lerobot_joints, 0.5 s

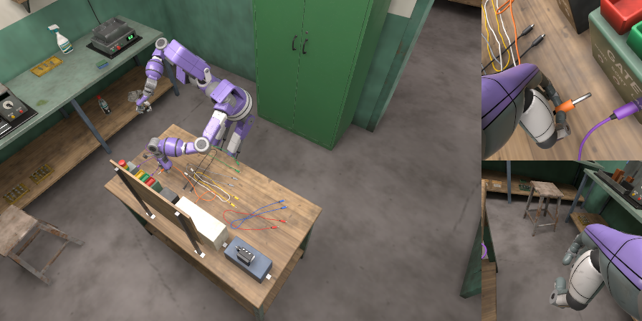R joints 46 102 -40 133 46 -45 90, 421 -351 943, 10 22 -97, 91 -42 0, 13, tips 17 27 106, 17 67 108, 7 44 75, -10 40 66. L joints 91 22 -68 76 56 -105 153, 576 108 864, 17 -40 -90, 22 -88 42, 0, tips 17 -37 105, 18 -58 107, 6 -45 63, -10 -42 56. Torso joints 425. Base. Camera 797 1336 2427, -33 -49 -81, -76 64 -8
{"right_j1.pos": 46.2, "right_j2.pos": 102.1, "right_j3.pos": -39.9, "right_j4.pos": 132.6, "right_j5.pos": 45.8, "right_j6.pos": -44.6, "right_j7.pos": 90.0, "right_grip.pos": 14, "right_thumb_x.pos": 17.1, "right_thumb_y.pos": 27.3, "right_thumb_z.pos": 106.2, "right_index_x.pos": 17.3, "right_index_y.pos": 66.9, "right_index_z.pos": 108.0, "right_middle_x.pos": 6.6, "right_middle_y.pos": 43.8, "right_middle_z.pos": 74.5, "right_ring_x.pos": -10.0, "right_ring_y.pos": 40.2, "right_ring_z.pos": 66.1, "left_j1.pos": 91.2, "left_j2.pos": 22.3, "left_j3.pos": -67.6, "left_j4.pos": 76.4, "left_j5.pos": 56.0, "left_j6.pos": -104.6, "left_j7.pos": 152.9, "left_grip.pos": 0, "left_thumb_x.pos": 17.5, "left_thumb_y.pos": -36.6, "left_thumb_z.pos": 105.2, "left_index_x.pos": 18.5, "left_index_y.pos": -58.3, "left_index_z.pos": 107.2, "left_middle_x.pos": 6.3, "left_middle_y.pos": -44.7, "left_middle_z.pos": 63.0, "left_ring_x.pos": -9.9, "left_ring_y.pos": -42.5, "left_ring_z.pos": 56.4, "t1.pos": 424.5, "forward.pos": 0.0, "left.pos": 0.0, "turn_left.pos": 0.0}

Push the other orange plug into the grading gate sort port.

{"right_j1.pos": 46.2, "right_j2.pos": 102.1, "right_j3.pos": -40.0, "right_j4.pos": 132.6, "right_j5.pos": 45.8, "right_j6.pos": -44.5, "right_j7.pos": 90.0, "right_grip.pos": 14, "right_thumb_x.pos": 17.2, "right_thumb_y.pos": 27.3, "right_thumb_z.pos": 106.2, "right_index_x.pos": 17.0, "right_index_y.pos": 66.7, "right_index_z.pos": 107.6, "right_middle_x.pos": 6.6, "right_middle_y.pos": 43.9, "right_middle_z.pos": 74.6, "right_ring_x.pos": -10.0, "right_ring_y.pos": 40.2, "right_ring_z.pos": 66.2, "left_j1.pos": 91.7, "left_j2.pos": 20.9, "left_j3.pos": -67.8, "left_j4.pos": 71.8, "left_j5.pos": 55.1, "left_j6.pos": -102.5, "left_j7.pos": 150.2, "left_grip.pos": 0, "left_thumb_x.pos": 19.9, "left_thumb_y.pos": -54.3, "left_thumb_z.pos": 94.2, "left_index_x.pos": 22.4, "left_index_y.pos": -40.2, "left_index_z.pos": 95.1, "left_middle_x.pos": 6.3, "left_middle_y.pos": -44.7, "left_middle_z.pos": 62.9, "left_ring_x.pos": -9.8, "left_ring_y.pos": -42.1, "left_ring_z.pos": 56.6, "t1.pos": 424.6, "forward.pos": -0.1, "left.pos": 0.2, "turn_left.pos": 0.0}
